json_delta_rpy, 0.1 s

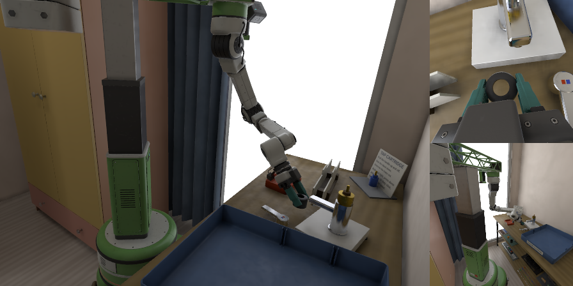R 592 -341 57, 43 -55 -72, -78 -62 0, 51. Base. Camera 129 -1162 582, 14 93 -34, 99 -13 5

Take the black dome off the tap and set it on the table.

{"arm": {"position": {"x": 0.1, "y": 0.0, "z": -9.0}, "grip": 0.43}}
